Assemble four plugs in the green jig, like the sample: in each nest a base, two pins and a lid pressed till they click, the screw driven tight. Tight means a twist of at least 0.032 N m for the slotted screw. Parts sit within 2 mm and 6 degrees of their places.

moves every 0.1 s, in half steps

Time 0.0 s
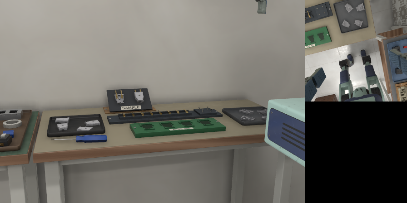C514 R589500490500600500597500526138e589412404

hold
B502502500
B506508500
B511516500
B516523500
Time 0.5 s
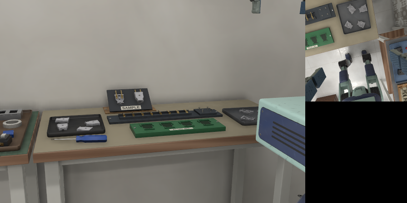C514 R584499492499600500597501526138e585412406

B521528500
B524531500
B524532500
B523531500
B521528500
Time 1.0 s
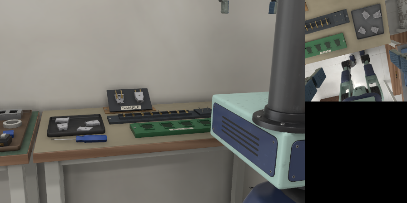C514 R565500500500600500597500526138e566412413

B518524500
B513518500
B507510500
hold
hold
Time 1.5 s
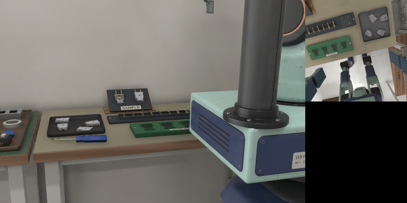C514 R557500503500600500597500526138e557412417

hold
hold
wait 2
R506508502500504500460
R512518503500512500460
R519538505500522500460
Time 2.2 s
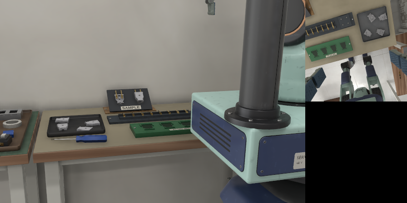C514 R559501503499600500597501522138e556412418

R525556507500530500500
R530580510500532500500
R534596511501532498500
R534606511502534499500
R535610509502534499460
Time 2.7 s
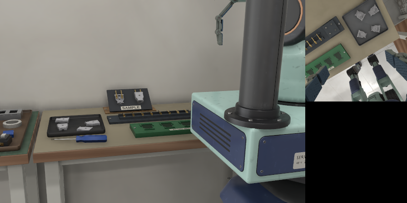C514 R567524506500600499600500492119e550415429

R535610509502534501460
R532610511502534501460
R532608511501532498460e475544578
R531602508501532498470e482548576
R525588507502534499500e491544564
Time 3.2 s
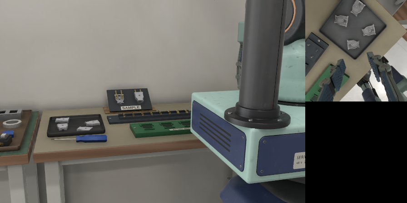C514 R575553509500600499592500462048e544426451

R521568506502532499500
R515544504502524501500
R509526504502514501500
R508510502
R502502501500502500500
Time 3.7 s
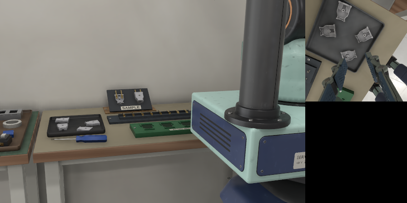C514 R579565510500600500583500445046e544433459

hold
hold
R495510505
R490522508
R487526509500498500500
